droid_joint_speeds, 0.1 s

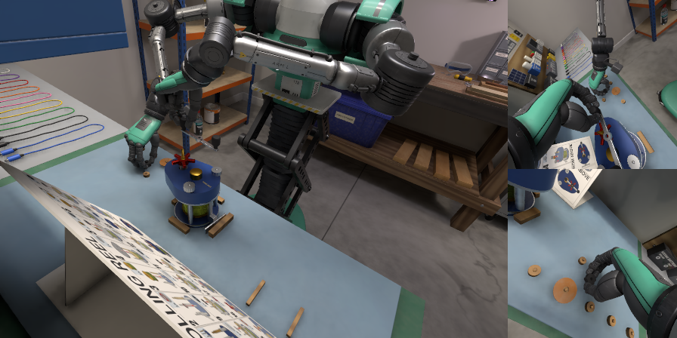R joints 68 62 -96 111 27 -48 71, 482 -216 30, 3 0 -100, 100 8 3, 15, tips 16 33 124, 24 62 125, 6 63 125, -10 43 56, -22 42 51. L joints 85 26 -79 85 104 -65 -39, 483 -47 236, -1 -3 -100, 5 100 -3, 10, tips 15 -34 124, 23 -58 125, 6 -59 125, -10 -43 56, -22 -42 51. Torso joints 293. Base. Camera 857 358 525, -70 -38 -60, -56 82 12

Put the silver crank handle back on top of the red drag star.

[-0.03, -0.03, -0.01, -0.03, -0.03, 0.01, 0.02, 1.00, 0.000, 0.000, 0.000, 0.000, 0.000, 0.000, 0.000, 0.000, 0.000, 0.000, 0.000, 0.000, 0.000, 0.000, 0.000, 0.06, -0.20, -0.16, -0.16, 0.04, 0.14, 0.02, 1.00, 0.000, 0.000, 0.000, 0.000, 0.000, 0.000, 0.000, 0.000, 0.000, 0.000, 0.000, 0.000, 0.000, 0.000, 0.000, 0.012, 0.000, 0.000, 0.00]
